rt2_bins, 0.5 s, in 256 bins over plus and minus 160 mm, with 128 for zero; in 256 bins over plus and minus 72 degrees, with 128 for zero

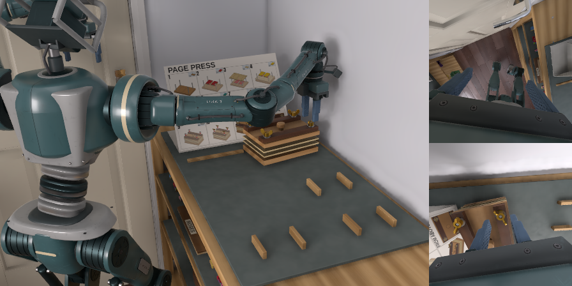R 426 -631 140, 0 0 -100, -73 -68 0, 41. L 389 150 310, 0 0 -100, 0 -100 0, 110. Base. Camera -982 -743 708, 86 27 -43, 28 -96 -4

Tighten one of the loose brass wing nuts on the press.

0 108 151 139 129 128 168 157 128 128 128 128 128 128 0 128 128 128
